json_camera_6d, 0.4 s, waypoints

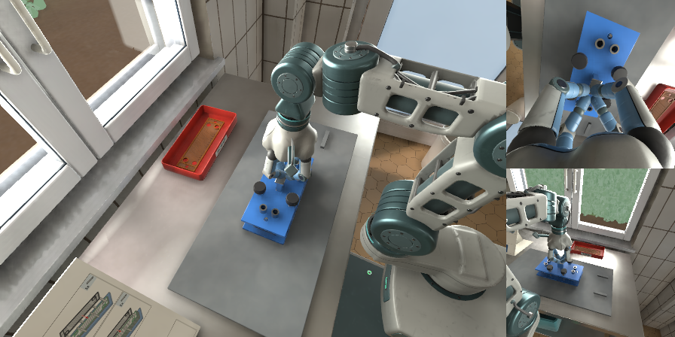R 75 4 637, 1 58 81, -64 -62 45, 8, tips 0 -15 155, 13 0 154, 0 13 154, -13 0 154. Base. Camera 1570, -2 -58 -81
{"arm": {"position": [0.075, 0.004, 0.637], "rotation": [-0.766, 0.527, -0.368, -0.643, -0.618, 0.453], "gripper": 0.008, "thumb": [0.000, -0.015, 0.155], "index": [0.013, 0.000, 0.154], "middle": [0.000, 0.013, 0.154], "ring": [-0.013, 0.000, 0.154]}, "base": [0.000, 0.000, 0.000]}

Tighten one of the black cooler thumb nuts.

{"arm": {"position": [0.088, 0.000, 0.639], "rotation": [0.067, 0.807, -0.586, -0.998, 0.061, -0.031], "gripper": 0.016, "thumb": [0.000, -0.019, 0.156], "index": [0.017, 0.000, 0.156], "middle": [0.000, 0.016, 0.156], "ring": [-0.017, 0.000, 0.156]}, "base": [0.000, 0.000, 0.000]}
